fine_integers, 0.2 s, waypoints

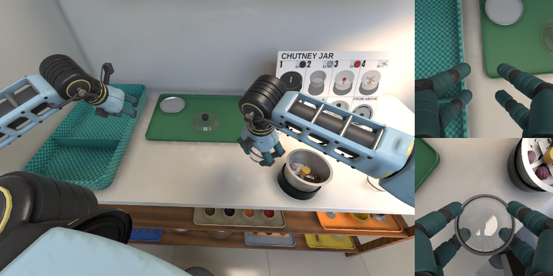R 465 90 130, 27 -8 -96, -28 -96 0, 49, tips 18 -31 131, 19 34 131, -19 27 131, -19 -25 130. L 363 504 175, 52 24 -82, 42 -91 0, 29, tips 19 22 131, 19 -23 131, -19 -22 131, -19 22 131. Base. Head 32 48. Camera 119 45 544, 56 36 -74, 54 -84 0
46493,9047,13044,30409,-4340,4386,4860,1836,-3105,13055,1857,3376,13073,-1857,2701,13076,-1857,-2496,13040,36271,50383,17466,-28113,-6210,-8878,2875,1852,2239,13119,1857,-2256,13130,-1857,-2233,13132,-1857,2234,13093,0,0,0,5659,8377

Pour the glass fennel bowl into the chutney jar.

43712,13675,11523,30989,2517,6632,3406,1826,-1598,12760,1857,1009,12495,-1857,1501,12817,-1857,-1383,12775,36287,50387,17456,-28114,-6208,-8884,2868,1852,2235,13122,1857,-2254,13135,-1857,-2261,13139,-1857,2159,13123,1,2,0,5634,8362
